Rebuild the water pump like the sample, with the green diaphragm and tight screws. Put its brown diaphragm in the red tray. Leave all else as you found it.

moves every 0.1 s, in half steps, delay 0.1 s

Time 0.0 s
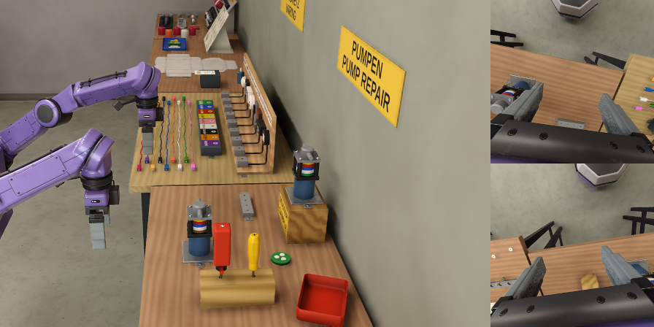C525 R418678524500600500488500599094e346654493 L428672640500600500487500599094e353651655

hold
R500496500 L500496500e500496500
R500486500e500486500 L500486500e500486500
R500470500e500470500 L500470500e500470500
R498454501e500456500 L500454500e502460499
R498440501e499444504 L498440501e509460495
R498436501e500442506 L500438500e514468493
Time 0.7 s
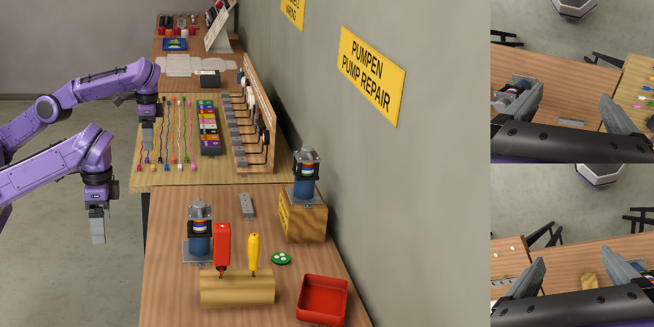C525 R418674524500600500487500599094e346650493 L428667640500600500487500599094e353647655

R500442500e499444504 L500442500e509462495
R500446500e501448502 L500446500e508460497
R500452500e500452500 L500450500e500450500
R500450500e500450500 L500450500e502454499
R500452500e500452500 L500452500e500448500
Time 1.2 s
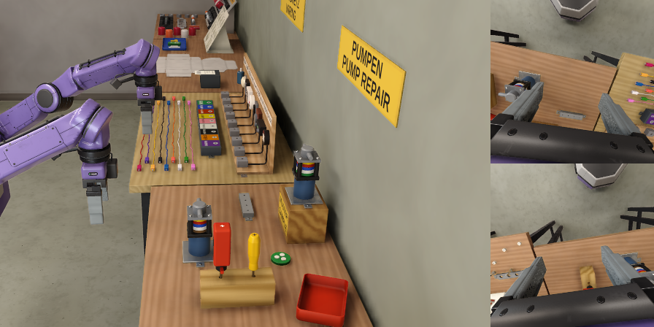C525 R418661524500600500488500599094e346637494 L428654640500600500487500599094e355638654

R500450500e500450500 L501450502e500450500
R500450500e500450500 L500450500e500448500
R500450500e500450500 L500450500e498448501
R498454501e499452498 L500454500e494442502
R498464501e500460494 L501464502e486430507
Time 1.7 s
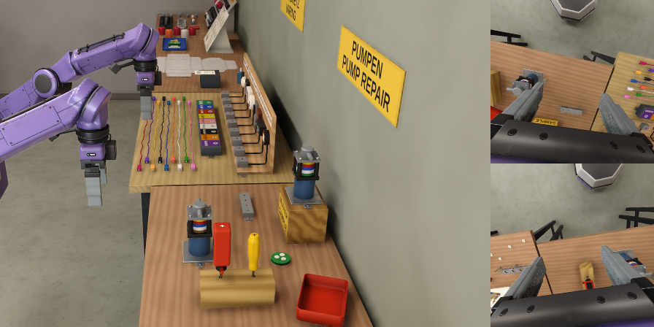C525 R418649524500600500488500599094e346626494 L428643640500600500487500599094e354626654

R500480500 L500478500e487450507
R500492500
L500498500
hold
hold
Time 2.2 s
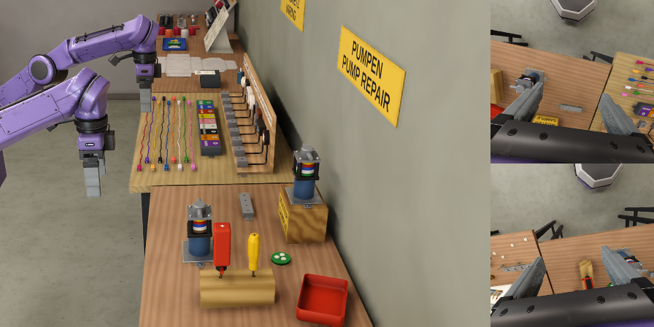C525 R418645524500600500488500599094e346621493 L428639639500600500487500599094e353617655

hold
hold
B504500498
B512500492
B524500484
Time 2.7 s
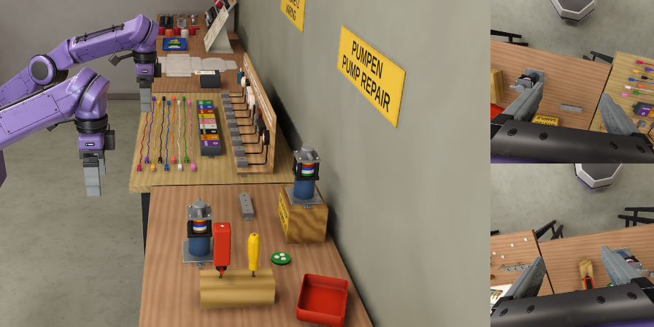C525 R418645524500600500488500599094e347621493 L428638640500600500487500599094e353617655

B536499476
B547499469
L509504497 B556498464
L505502496 B563498460
R501500497 B567497457
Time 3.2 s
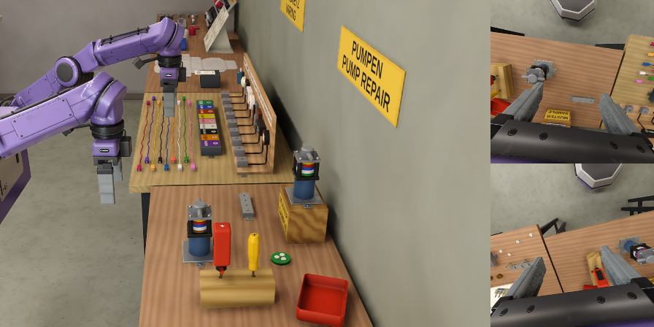C525 R430645514500600500496500600094e356621489 L450638629500600500496500600094e377618651

B569497456
B570497455
B568497457
B564497459
B558498464
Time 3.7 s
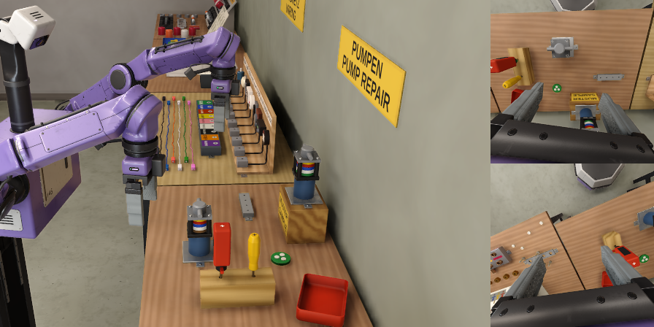C525 R450645494500600500512500599094e373621481 L488639604500600500512500599094e419618637

B550498470
B540499475
B529499481
R495496504 L493496505 B517500490
hold
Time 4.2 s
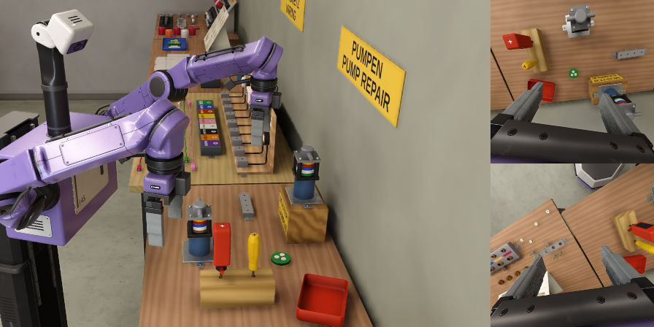C525 R462645479500600500523500597094e384621475 L512639584500600500523500597094e446618625

hold
hold
hold
hold
hold
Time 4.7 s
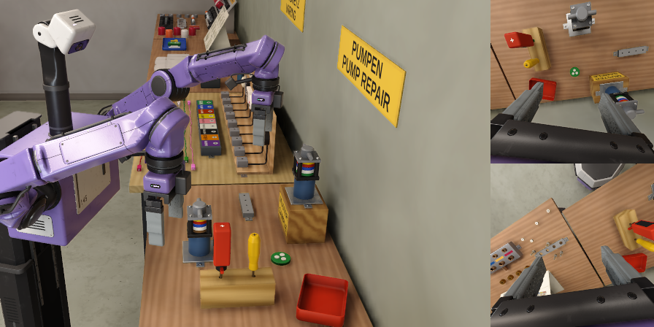C525 R462644479500600500523500597094e385621474 L512638584500600500523500597094e448617624

hold
hold
R500500506500496500500 L494502502497504499500
R504502511500490500500 L490506501497508497500
R511508524500480500500 L482514502494516494500
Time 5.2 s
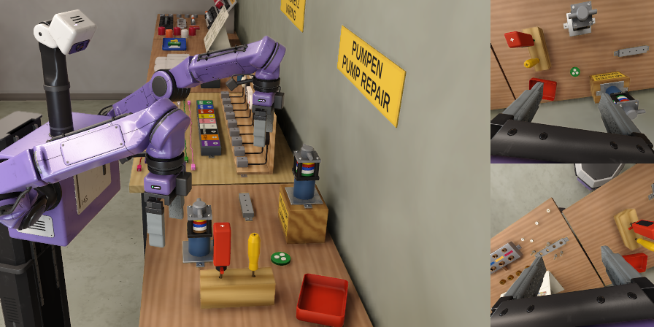C525 R462645478500600500523500597094e385621474 L512639583500600499524501597094e447617625

R513510536500470500500 L472522504491524493500
R513512544500462500500 L462528505488530489500
R517512549500458500500 L458530506485534488500
R520514550500458500500 L455532505485538486500
R520514550500456500500e526510501 L455534503485538486500
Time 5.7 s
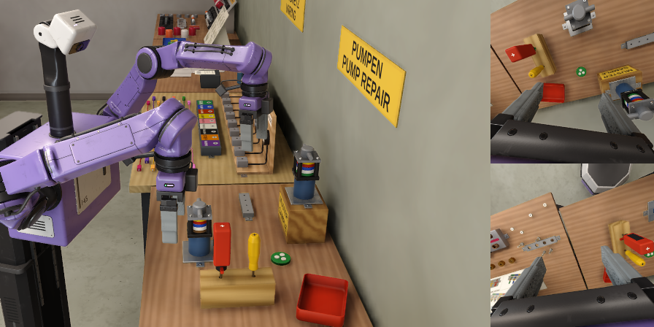C525 R465647486500600500500500600094e388621475 L506644584506599492541505591094e435602635

R520514552500456500500e526512501 L454536501485538486500
R520514550500456500500 L455534503485538488500
R520516550500456500500 L455534503485538488500
R520514550502456499500 L455532505485538488500
R520514550502456499500 L455534503485536488500e486500575
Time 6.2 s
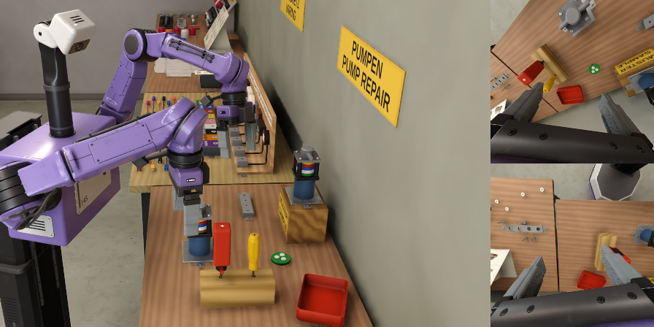C525 R470650497500600500466500594094e394623476 L496651584512597477567509574094e425595650

R520514550499456498500 L455534503485536488500e499510583
R520514550499458498500 L452534502485536488500e510518590
R520516552500456500500 L453532504485538488500e515526590
R520514550500456500500 L453532504485538488500e520534588
R518514551500456500500 L453532504485538488500e524542585
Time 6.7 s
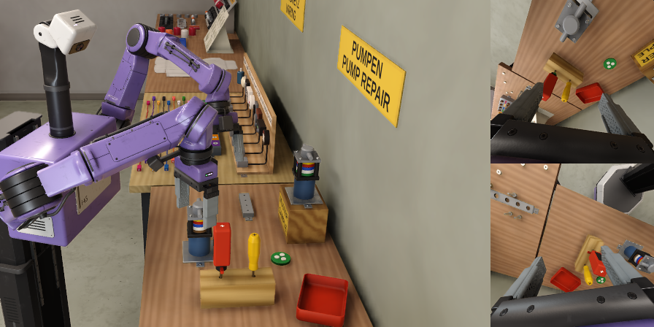C525 R475653508500600500436500577094e401625478 L486659585513592463586508550094e424597668

R518514551502458499500 L452532502485538488500e527548582
R520516550502458499500 L452532502485536488500e527552577
R520516550500456500500 L455530503485534488500e529556570
R520514550500456500500 L461526503488530489500e528556562
R520514550500456500500 L470520504491524493500e522548545
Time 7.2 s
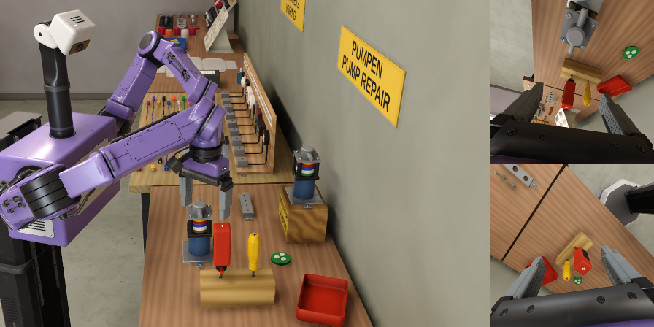C525 R479657520500600500414500551094e408627482 L475666586509586449597504523094e430608686

R520514550500456500500 L480512503494516496500e517534530
R520516550500456500500 L489506500497508497500e510518516
R519516548500456500497 Le505508507
R517522549502458499500
R517530549502458499487 L500500500
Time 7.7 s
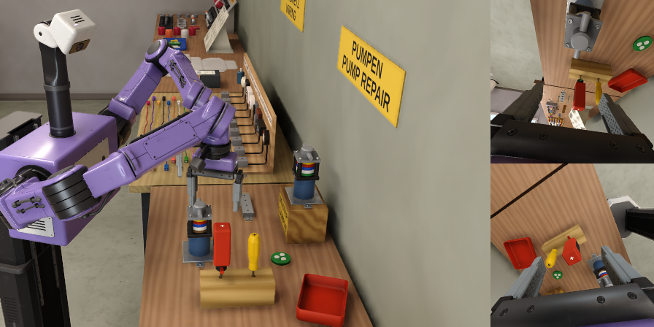C525 R484660531500600500402500519094e417630487 L471669586506583444599500511094e433615693

R518548545499462498500e534540513
R516562539499466498495e532548508
R509562526500478500500e522544501
R504548511e511532496
R501526502
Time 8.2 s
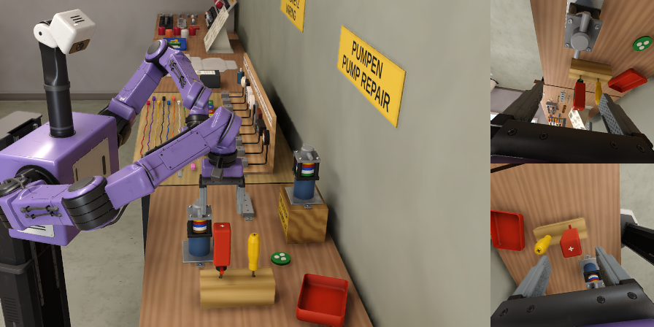C525 R487671541500600500400500490076e424638490 L471669586506583444599500511094e433615693

hold
hold
hold
hold
R500512500500500500497
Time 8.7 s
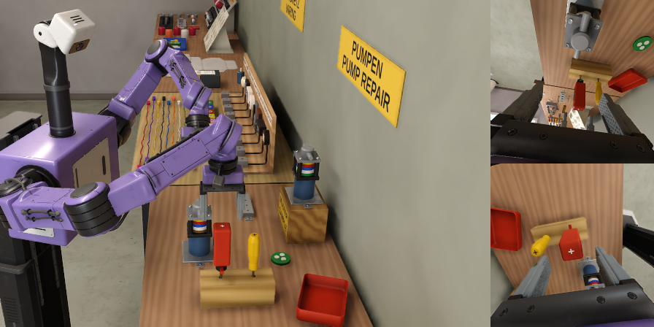C525 R487674541500600500401500490076e424641490 L471669586506583444599500511094e433615693

R500530500500500500491
R499560498
R501582497500500500493
R501598497e502560482
R501598497e504560486
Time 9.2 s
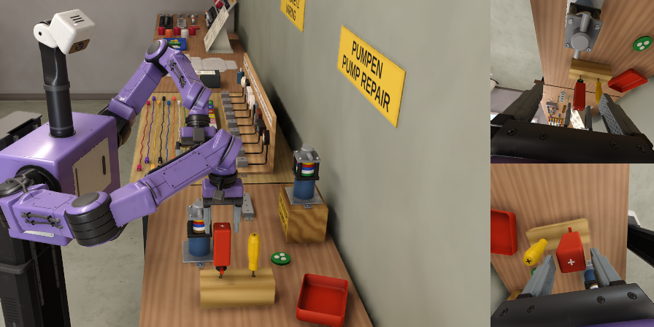C525 R488685541500600500401500490060e425645488 L471669586506583444599500511094e433615693

R499580498e500550487
R499554498e499534492
R500528500
hold
hold
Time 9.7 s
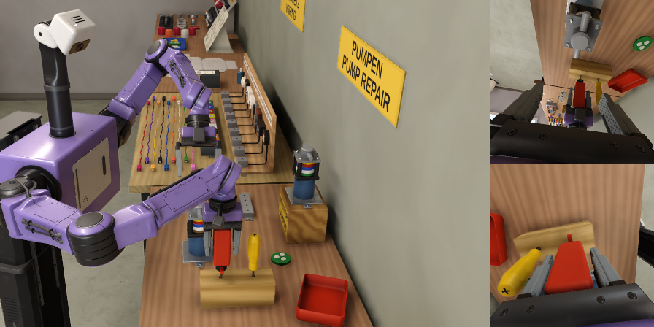C525 R488700541500600500401500490060e425655486 L471669586506583444599500511094e433615693

hold
R500500500500500500460
R500498500500500500460
R500500500500500500460
R500500500500500500490
R500500500500500500490
R500500500500500500490
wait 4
R500486500
R500468500
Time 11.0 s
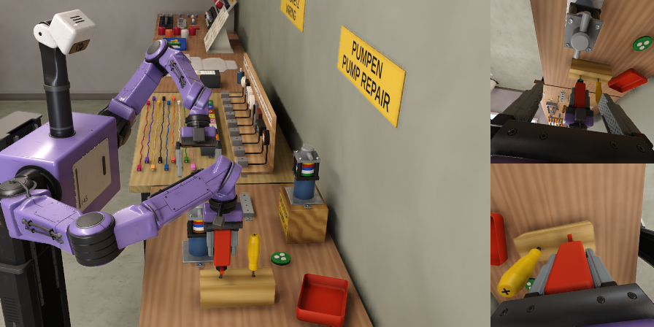C525 R488700541500600500401500490046e425655486 L471669586506583444599500511094e433615693

R500434500
R498404501e498448511
R498378501e495436517
R497370503500502500500e495430523
R494378508503512503500
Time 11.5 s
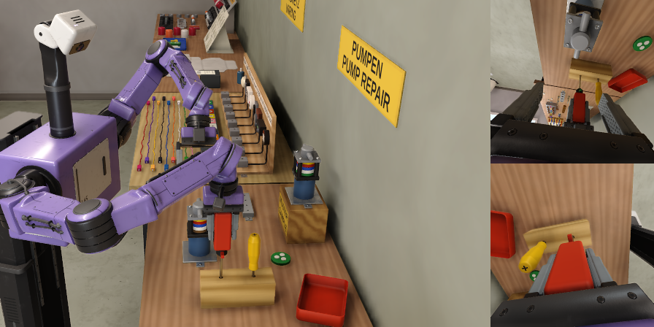C525 R488685540500600500401500490046e425647488 L471669586506583444599500511094e433615693

R489396517507524508500
R485424522508536512500
R483448525509540514500
R484470527511542513500
R484482527511542513500e496486508
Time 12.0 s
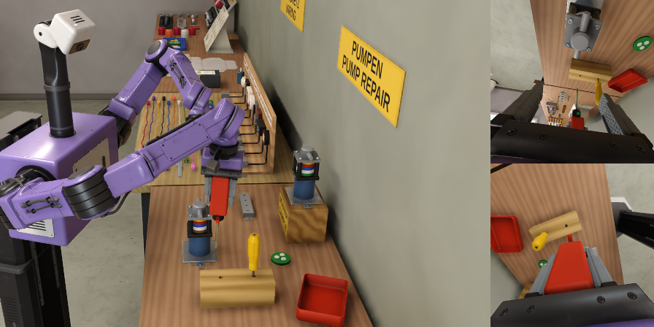C525 R485664544494600505401494508046e423632494 L471669586506583444599500511094e433615693

R484488527512542515500
R484492527512542515500
R484494527512542515500
R482494527511542513500
R482494527511542513500
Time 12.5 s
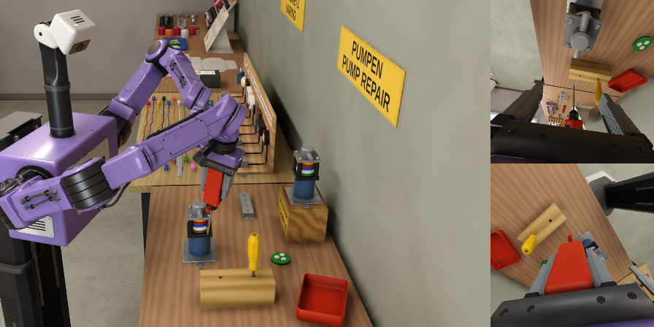C525 R482661550487598516408482536046e422629495 L471669586506583444599500511094e433615693

R484496527512540515500
R486496526512540515500
R486496526512542515500e491502486
R487494528511542513500
R487494528511542513500
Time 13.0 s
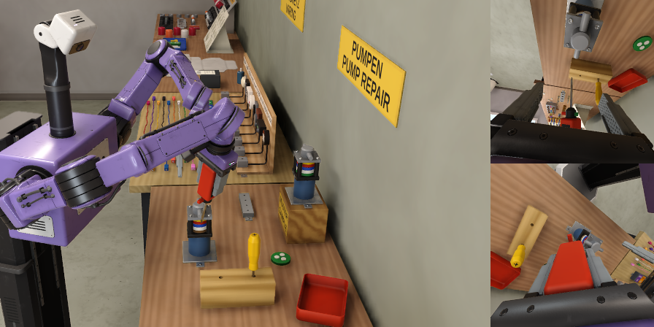C525 R479661556484594531430467563046e420627493 L471669586506583444599500511094e433615693

R487494528512542515500
R486494526514542514500
R487494528514542514500
R485496531511540513500
R484494539511542513500e487498488
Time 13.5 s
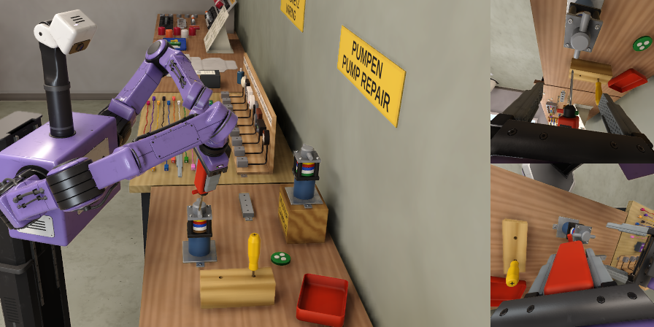C525 R476660563486589544458454578046e416627490 L471669586506583444599500511094e433615693

R486494550511540513500
R485494567511536513500
R486496579508528510500
R486496575505518507500
R490498556
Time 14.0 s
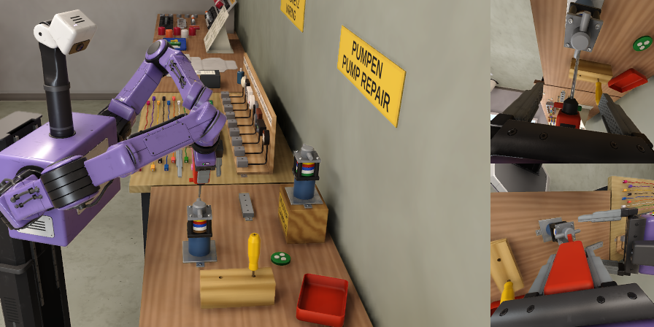C525 R473659575492584554487445583046e415625490 L471669586506583444599500511094e433615693

R495498529
hold
hold
hold
hold
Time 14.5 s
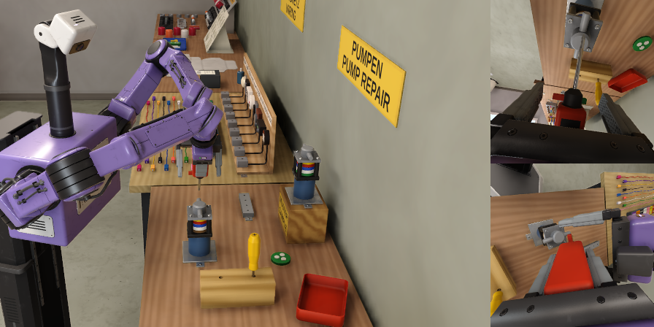C525 R472659582493583555491444583046e416623493 L471669586506583444599500511094e433615693

hold
hold
L506500500500500500461
L512500498
L512500498
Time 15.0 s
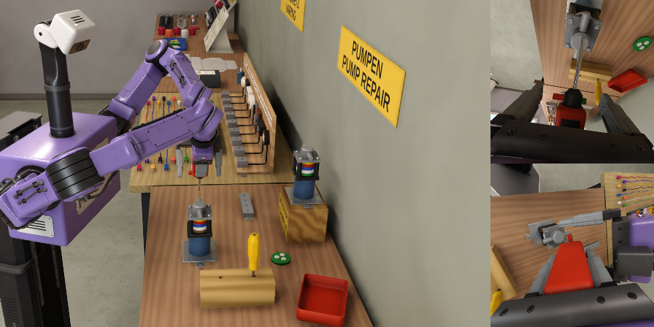C525 R472659582493583555491444583046e416623493 L471669586506583444599500511088e434615693

hold
hold
L500500500500500500525
hold
hold
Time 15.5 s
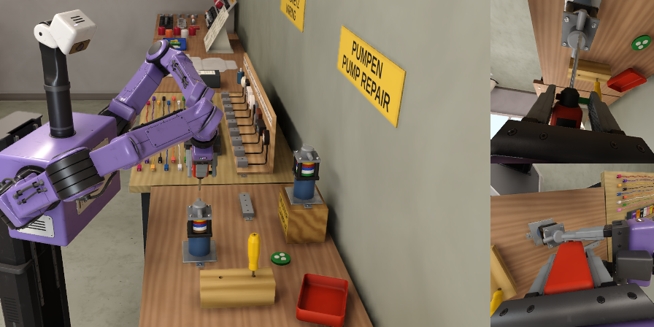C525 R472659582494583555491445583046e416623493 L472669586506583444599500511058e434615692

hold
hold
hold
L498502511e503516514
L495508527e501532532
R498496501497500499500 L490518556e496560561
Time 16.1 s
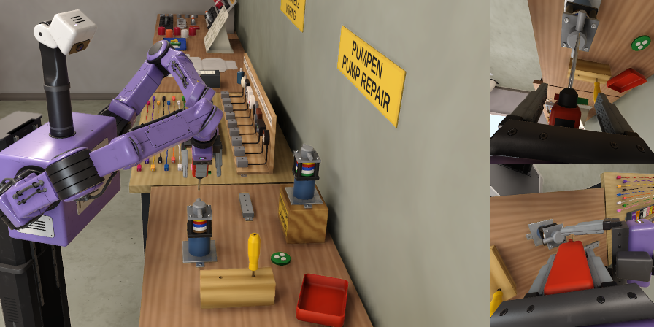C525 R471659582493583555491444583046e416623493 L473669587506583444599500511080e434615693

R495496504491500499500 L486526581e489590582
R492494507482500498500 L483532603e477618597
R487494511473500497500 L480536613e464638595
R484492510466500495500 L482536612e451640583
R482492510460500495500 L483536601e450636562
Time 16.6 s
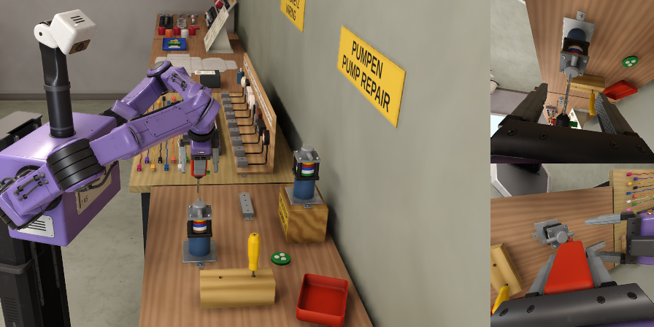C525 R470659583494589545490455589046e416619497 L469676607506582444599500511080e431636711

R482490509458500496500 L487528577
R482490509458500496500e494460568 L491520552
R482490509460500495500 L495510527
R482494509463500496500
R486508507467500497500
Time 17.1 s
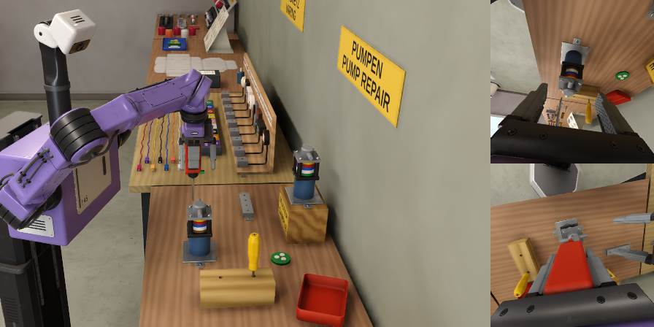C525 R466657586498599515489485598046e415610511 L467681621506583444599500511080e422658720

R489524504474500499500
R494532502
R497530499
R499520498499500498500
hold
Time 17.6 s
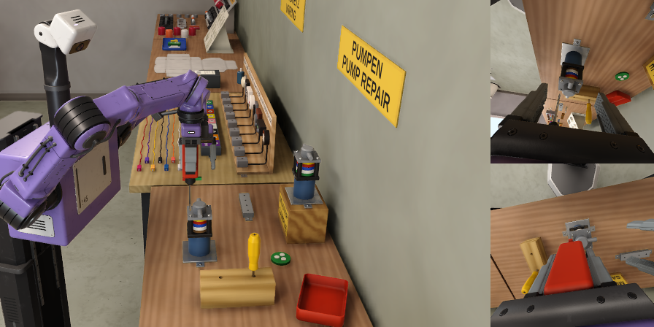C525 R464663587499600500489500599046e414607520 L467681621506583444599500511080e422658720

R498500501
hold
hold
R500506500
R500514500501500502500
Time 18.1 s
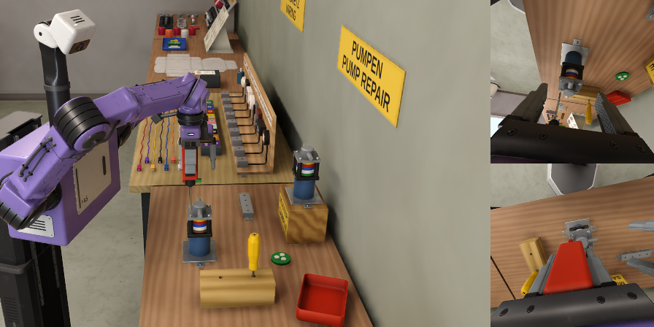C525 R464663587500600500489500599046e414607520 L467681621506583444599500511080e422658720

R500520500
R498520501e509510497
R498516501
hold
hold
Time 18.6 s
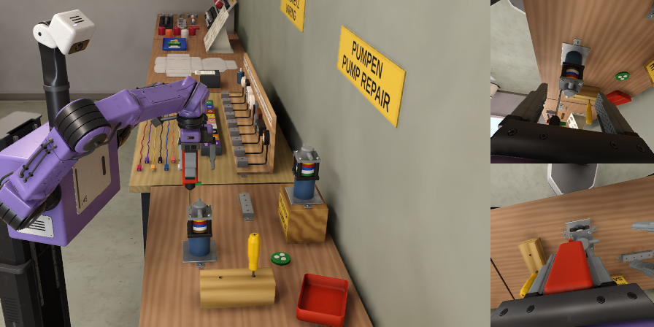C525 R464666587500600499489501599046e415608519 L467681620506583444599500511080e422658720

R501512502
hold
L503500501
hold
R501512502501500502500
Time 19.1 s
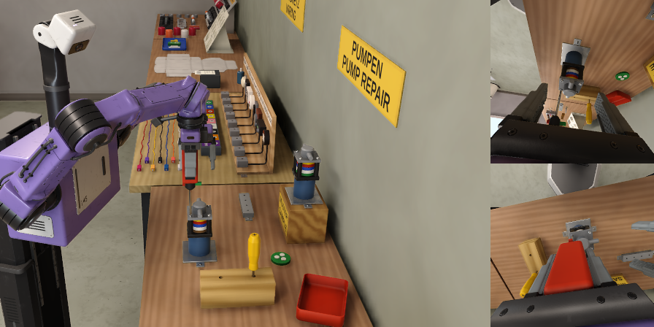C525 R464666587500600499489501599046e415608519 L467681620506583444599500511080e422659720

hold
hold
hold
hold
R501512502
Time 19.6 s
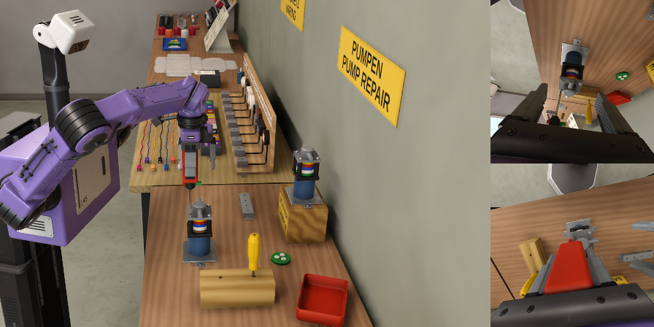C525 R464666587500600499489501599046e415608520 L467681621506583444599500511080e422659720

hold
R501512502
hold
R500512500
hold
